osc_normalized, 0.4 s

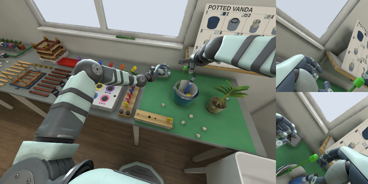R 637 -132 1064, 9 -6 -99, 100 0 9, 30, tips 12 18 105, 19 60 105, 5 60 105, -8 34 55. L 671 -38 1015, 22 -97 -5, -97 -22 5, 13, tips 14 -21 91, 14 -58 92, 5 -37 62, -8 -34 55. Base. Head 15 51. Camera 129 19 1446, 60 16 -78, 25 -97 0

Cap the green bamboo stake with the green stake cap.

[0.007, 0.002, 0.069, 0.000, 0.000, 0.000, 0.27, 0.000, 0.000, 0.000, 0.000, 0.000, 0.000, 0.000, 0.000, 0.000, 0.000, 0.000, 0.000, 0.000, 0.000, 0.000, 0.000, 0.000, 0.000, 0.67, 0.000, 0.000, 0.000, 0.000, 0.000, 0.000, 0.000, 0.000, 0.000, 0.000, 0.000, 0.000, 0.000, 0.000, 0.000, 0.000, 0.000]
